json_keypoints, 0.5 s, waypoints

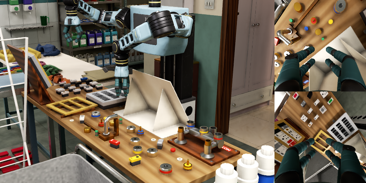R 321 -402 354, 0 0 -100, -71 71 0, 27, tips 19 -22 131, 19 22 131, -19 22 131, -19 -22 131. L 317 89 166, -1 1 -100, -68 -74 0, 27, tips 19 22 131, 19 -22 131, -19 -22 131, -19 22 131. Base. Camera 1190 1426 684, -55 -77 -31, -81 58 -1
{"right": {"points": [321.4, -402.0, 474.4, 337.6, -418.4, 354.3, 304.2, -385.1, 354.5], "thumb": [18.6, -21.7, 131.2], "index": [18.6, 21.7, 131.3], "middle": [-18.6, 21.7, 131.3], "ring": [-18.6, -21.8, 131.3]}, "left": {"points": [317.7, 88.4, 286.3, 301.0, 71.9, 166.3, 333.0, 106.7, 166.4], "thumb": [18.6, 21.8, 130.9], "index": [18.6, -21.8, 131.2], "middle": [-18.6, -21.8, 131.2], "ring": [-18.6, 21.8, 131.1]}, "base": [0.0, 0.0, 0.000]}

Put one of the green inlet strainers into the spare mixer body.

{"right": {"points": [321.4, -401.2, 474.7, 337.6, -417.6, 354.6, 304.1, -384.3, 354.8], "thumb": [18.6, -21.9, 131.3], "index": [18.6, 21.7, 131.4], "middle": [-18.6, 21.7, 131.4], "ring": [-18.6, -21.7, 131.4]}, "left": {"points": [303.2, 81.7, 278.0, 286.4, 65.2, 158.0, 319.5, 98.5, 158.0], "thumb": [18.6, 21.3, 131.3], "index": [18.6, -21.7, 131.5], "middle": [-18.6, -21.7, 131.5], "ring": [-18.6, 21.7, 131.5]}, "base": [-0.1, 0.1, 0.000]}
